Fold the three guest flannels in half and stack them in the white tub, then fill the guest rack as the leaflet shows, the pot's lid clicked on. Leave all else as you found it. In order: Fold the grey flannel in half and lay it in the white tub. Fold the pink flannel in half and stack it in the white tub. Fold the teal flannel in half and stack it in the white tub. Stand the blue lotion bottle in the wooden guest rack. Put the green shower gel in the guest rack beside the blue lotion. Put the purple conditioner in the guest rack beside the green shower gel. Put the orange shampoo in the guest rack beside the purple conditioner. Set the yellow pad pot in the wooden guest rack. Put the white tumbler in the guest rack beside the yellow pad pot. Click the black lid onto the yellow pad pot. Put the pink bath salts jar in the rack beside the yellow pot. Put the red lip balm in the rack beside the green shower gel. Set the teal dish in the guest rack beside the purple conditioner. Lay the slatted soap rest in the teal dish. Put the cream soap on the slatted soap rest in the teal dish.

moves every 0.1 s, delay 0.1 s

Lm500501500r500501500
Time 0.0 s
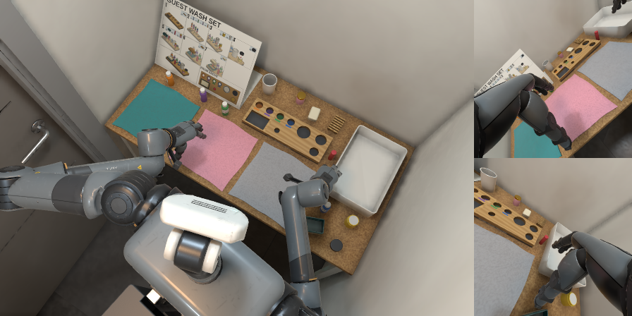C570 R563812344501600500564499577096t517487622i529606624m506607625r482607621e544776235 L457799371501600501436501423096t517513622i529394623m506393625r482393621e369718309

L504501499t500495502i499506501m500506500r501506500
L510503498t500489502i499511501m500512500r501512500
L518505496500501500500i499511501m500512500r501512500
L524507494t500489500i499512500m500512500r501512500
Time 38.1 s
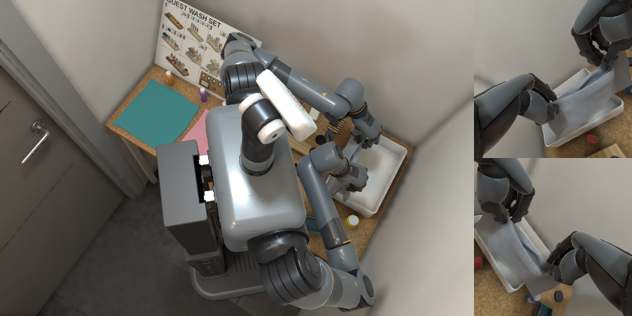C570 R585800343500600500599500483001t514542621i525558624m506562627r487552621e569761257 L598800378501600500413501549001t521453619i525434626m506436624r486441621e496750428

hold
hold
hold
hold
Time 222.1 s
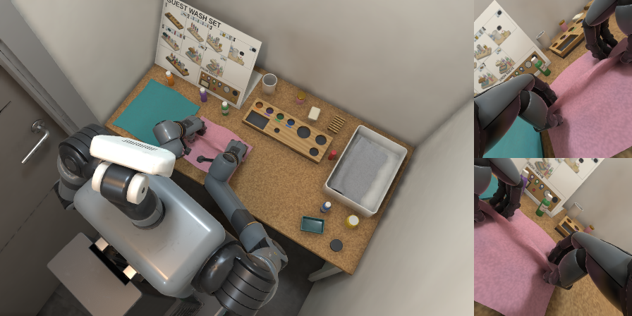C570 R492847380501600503539497592023t517527624i525567624m506566624r486567621e517773277 L456847402502600503438503422025t517474624i525433625m506432625r486432621e381770322

hold
R500501500 L500501500
R500502500 L500502500
R500502500 L500503500
R500502500
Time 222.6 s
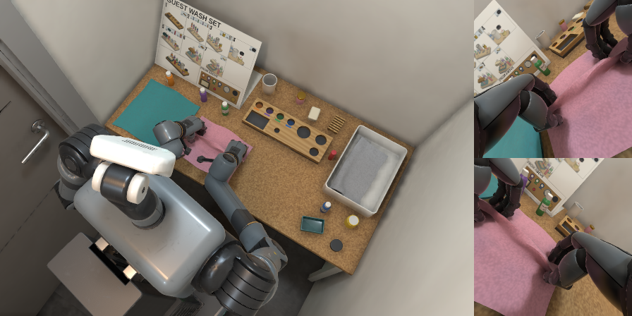C570 R492848380501600503539497592023t517527624i525567624m506566624r486567621e517773278 L456848402502600502438503422025t517474624i525433625m506432625r486432621e382770322

R500502500 L500502500
R500503500 L500502500
L500503499
R500502500 L500503499
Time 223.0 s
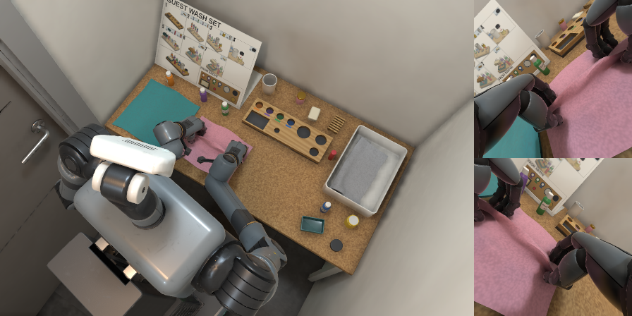C570 R492849380501600503539497592023t517527624i525567624m506566624r486567621e516773278 L456849402502600503438503422025t517474624i525433625m506432625r486432621e382770323

R500503500
L500502500
R500502500500500499500
Lt500499499
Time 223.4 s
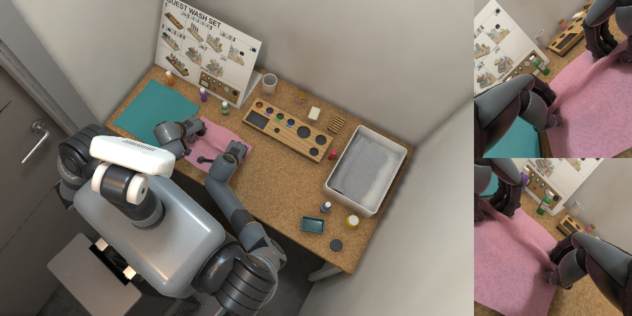C570 R492849380502600503539497592023t517527624i525567624m506566624r486567621e516773278 L456849402502600503438504422025t517474624i525433625m506433625r486432621e382770322

hold
hold
Rt500504500i500497500m500496500r500496500 Lt500496500i500504500m500504500r500503500
R500501499t500505500i500496500m500495500r500495500 L499502499i500505500m500505500r500504500
R499501497i500496500m500495500r500495500 L498502497m500505500r500504500
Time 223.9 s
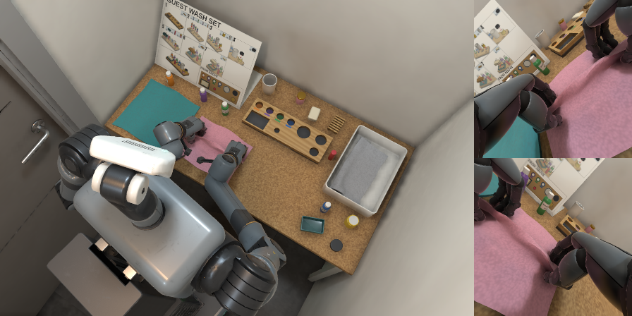C570 R492849380502600503539497592019t516528624i525565625m506564625r486564621e516773278 L456849402502600503438504422022t517474624i525434625m506435625r486434621e382770322

R499502497t501506500i500495500m500495500r500495500 L497502497500500500500t500495500i499506500m500506500r500504500
R499502497t500506500i500495500m500495500r500495500 L497502497i499506500m500506500r500504500
R499502497i500495500m500495500r500495500 L497502497t500496500i499507499m500506499r500504500
R499502497t500506500i500495500m500495500r500495500 L497503497t500495500i499508499m500507499r500504500
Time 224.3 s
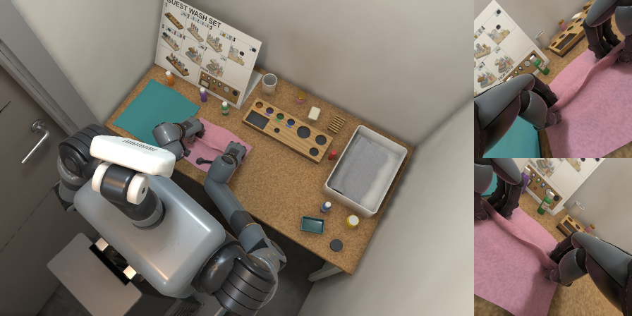C570 R492849379502600503539496592010t516533624i525560625m506559625r486559621e516773277 L455849401503600503438504422015t516470624i525438626m506439626r486439621e382770321

R500502497t501507500i499494500m500494500r500495500 L497503496t500495500i499508499m500507499r500504500
R500502497i499494500m500494500r500495500 L497502496t500495500i500503499r500504500
Rt501508499i499492499m500493499r500495500 Lt501494500m500502499r500504500
Rt501507498i499494498m500496498r501494500 Lt501493500r500504500
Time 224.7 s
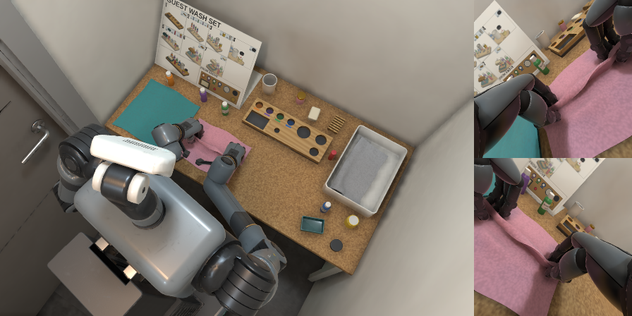C570 R491849379502600503539496592004t516536625i524557626m506556626r487552621e516773276 L455849401503600503438504422009t516466624i525440625m506442626r487444621e381769320

Rt502522493i499486495m500492496 Lt501492499r500505500
Rt505534485i498479491m500488494 Lt501494498i500504499m500503499
R500502498t506540480i498475489m500485493 Lt502481493i499512496m500508497r500504500
Lt504470487i498519493m500512495
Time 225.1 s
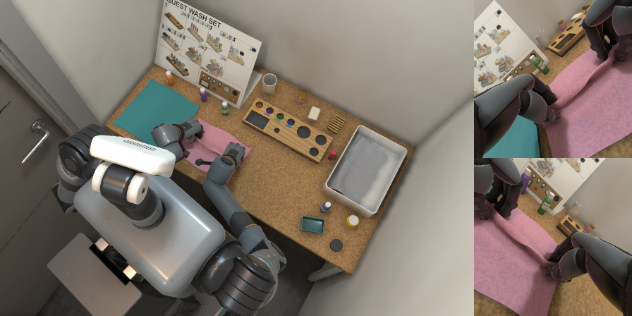C570 R491849379502600503539496592002t516538625i524556626m506556626r487549622e516773276 L455849400503600503438504422005t516463624i525441625m506442626r487448621e381769320

Lt506465482i498522491m500514494
L498502499
Lt506467483
hold
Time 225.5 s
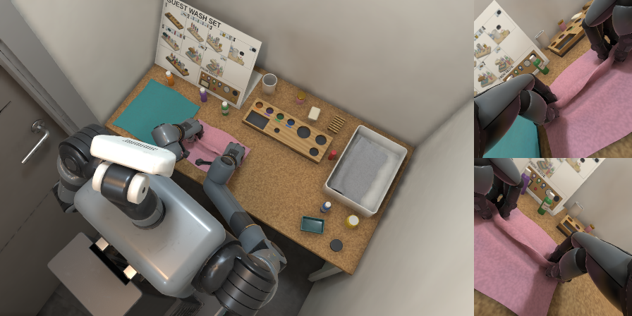C570 R491849379502600504539496592002t516538625i524556626m506556626r487548622e516773276 L455849400503600503438504422002t516461623i524443625m506442626r487449621e381769320

R501501498 L498501499t506467483
R500497498 L498497499
R500493499 L498493499
R500487500500500500500 L499487499
R500482500 L501482499
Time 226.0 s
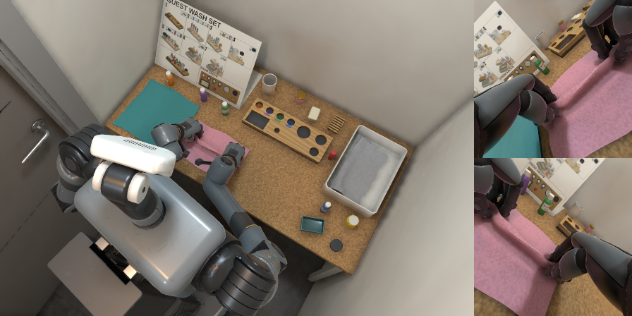C570 R491847378502600503539496592002t516537625i524556626m506556626r487548621e517773275 L455847400502600503438504422001t516461623i524443625m506442626r487449621e380769320

R499479500 L501479499
R499478501 L501478500
R499477501 L501478500
R499477500e507499499 L501477500
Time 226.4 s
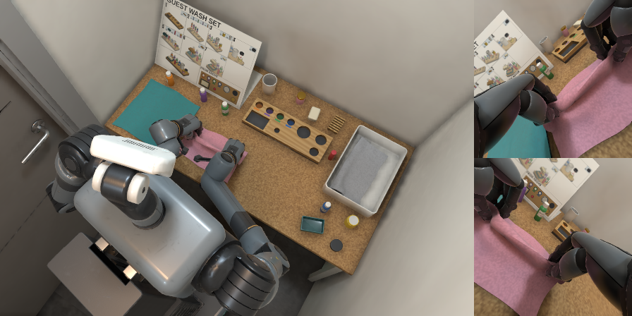C570 R491839378502600504539496592002t516537625i524556626m506556626r487548621e518773274 L455839400502600503438504422001t516461623i524443625m506442626r487449621e377767320

R500477500 L500477500
R501478500 L501478500
R501478500500501500500 L502478500500501500500
R501479499500502500500 L504479501500502500500
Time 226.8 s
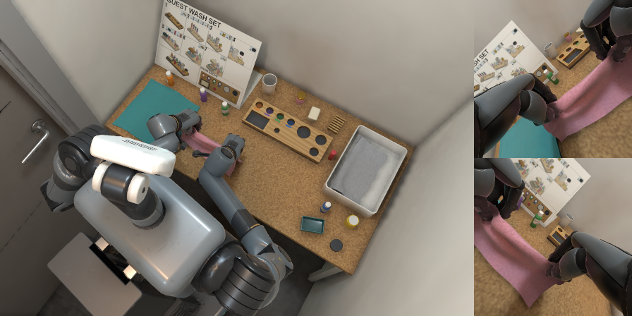C570 R491828378502600504539496592002t516537625i524556626m506556626r487548621e521773273 L455828400502600503438504422001t516461623i524443625m506442626r487449621e374765320

R503481499500503500500 L506481503500504500500
R505484498499503500500 L509483504500505500500
R507486497499505500500 L513486504499507501500
R508487496500506500500 L516487505499508501500
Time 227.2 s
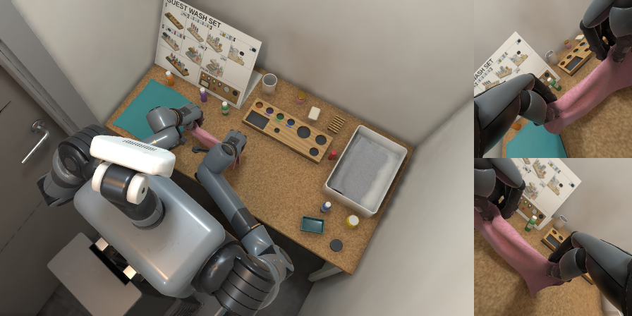C570 R492820378502600503543496590002t516537625i524556626m506556626r487548621e521773273 L458820401503600503434504425001t516461623i524443625m506442626r487449621e372764324

R509488496500507500500e502499498 L518488506500509500500
R509489496499507500500 L518489506500510500500
R509489496499507500500 L519489506500511500500
R509489495500507501500 L519489507500511500500
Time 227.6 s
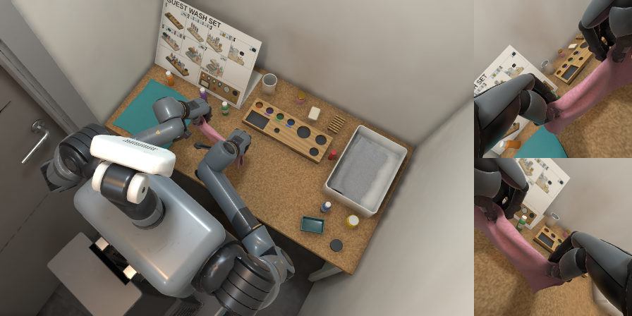C570 R496814376502600503553497585002t515537625i524556626m506556626r487548621e521773271 L466815403502600502423503436001t516461623i524443625m506442626r487449621e373764338

R510490495500507500500 L519489506499510500500
R510490496499507500500 L520489505499510500500
R509490497499508500500 L520490505500511500500
R508490497499508500500 L520490506500511500500
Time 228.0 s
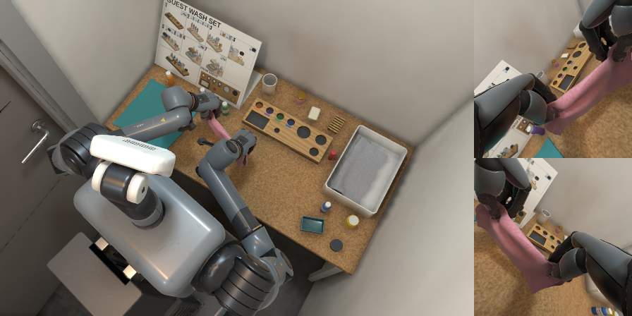C570 R500810374501600502560497580002t515537625i524555626m506556626r487548621e520773271 L474811405502600501415502447001t516461623i524443625m506442626r487449621e375763347

R508491497499507500500 L520491505500510501500
R508491497500507500500 L520491505500510501500
R508491497500507500500 L520490505500510500500
R508491497499508500500 L521491504499511500500
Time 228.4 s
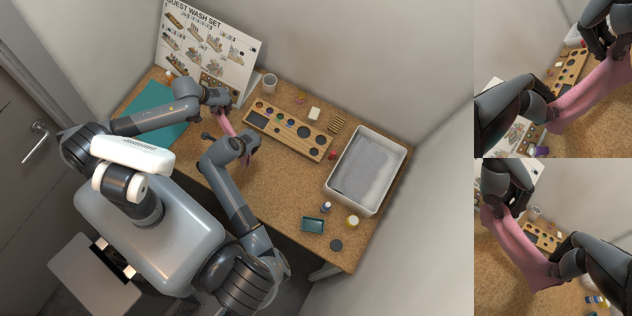C570 R504806373501600502570498571002t515537625i524555626m506556626r487548621e519774271 L484806408501600501407502463001t517461623i524443625m506443626r487450621e382762360

R508492497499508500500 L521492504499511500500
R508494498500507500500 L521493504500511500500
R508496498500507500500 L521495504500511500500
R508497498499508500500 L522497503500510500500
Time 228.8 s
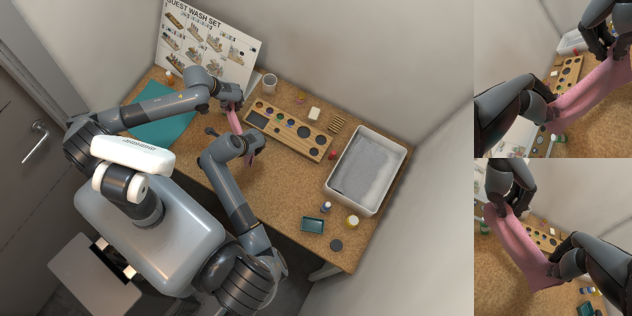C570 R507803372501600501578498563002t514537625i524555626m506556626r487548621e517774272 L493803410501600501402501479001t517461623i524443625m506443626r487450621e389760369

R508498499499508500500 L522498503500510500500
R508499499500508500500 L522499503500511500500
R507499499500507500500 L523499503500512500500
R507500499499507500500e500499504 L522499502500511500500
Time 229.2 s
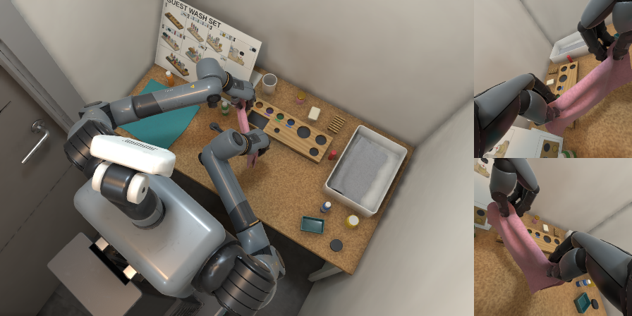C570 R510802371501600501585499553002t514537625i524555626m506556626r487548621e515774273 L503802411501600500400501495001t517461623i524443625m506443626r487450621e399758376

R507500499499507500500 L519499502500509500500
R506500499500506500500 L516500502500507500500
R504500499500504500500 L512499501500506500500
R502500500500502500500 L507499500500504500500
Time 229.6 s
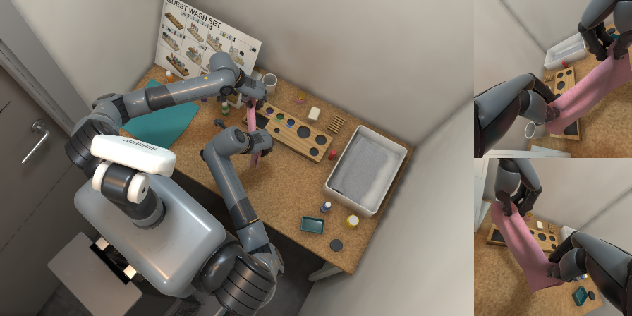C570 R513802371501600500589499546002t514537625i524555626m506556626r487548621e515774274 L510802412500600500400500507001t517461623i524443625m506443626r487450621e405757379

hold
hold
hold
hold
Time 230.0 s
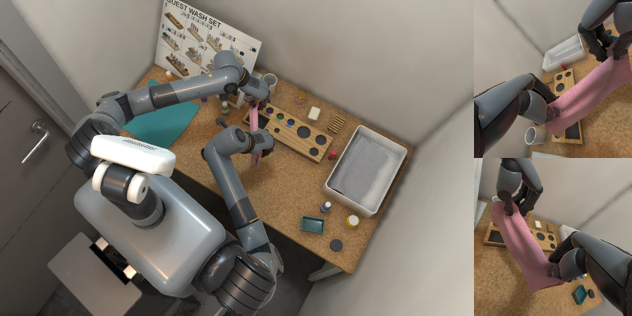C570 R514802371501600500590499544002t514537625i524555626m506556626r487548621e515774275 L512802412500600500401500510001t517461623i524443625m506443626r487450621e407756380

hold
hold
hold
B501500499
